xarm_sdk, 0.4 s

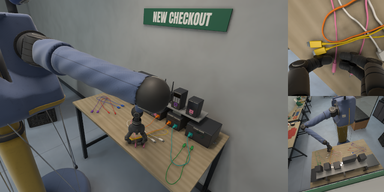R 453 -499 3, 1 0 -100, 73 -68 1, 17, tips 0 -21 159, 15 18 160, -15 19 160. Base. Camera -145 -1050 787, 68 58 -45, 67 -74 6
arm.set_servo_cartesian([452.5, -498.7, 2.5, 179.6, -0.3, 47.0])
arm.set_gripper_position(93)
arm.move_thumb(0.0, -20.7, 158.9)
arm.move_index(15.2, 18.0, 159.8)
arm.move_middle(-15.2, 18.7, 159.7)
base.move(0.0, 0.0, 0.0)

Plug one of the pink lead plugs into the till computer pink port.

arm.set_servo_cartesian([449.8, -500.5, 2.8, 179.4, -0.1, 47.8])
arm.set_gripper_position(13)
arm.move_thumb(0.0, -13.2, 158.8)
arm.move_index(15.2, 9.8, 159.8)
arm.move_middle(-15.2, 10.8, 159.8)
